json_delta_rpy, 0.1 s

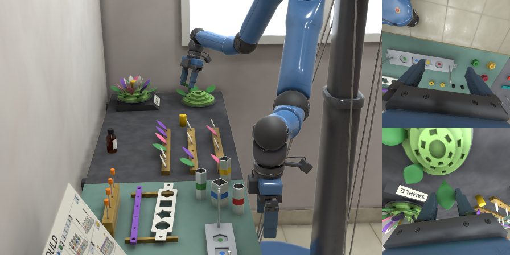R 422 -566 931, 25 26 -93, -71 71 0, 43. L 255 698 1029, 0 0 -100, 0 100 0, 94. Base. Camera 446 1747 1729, -2 -92 -40, -100 2 -1

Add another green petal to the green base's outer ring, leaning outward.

{"right": {"position": {"x": 0.2, "y": -0.4, "z": -8.1}, "rotation": {"roll": 0.1, "pitch": 0.0, "yaw": 0.1}, "grip": 0.40}}
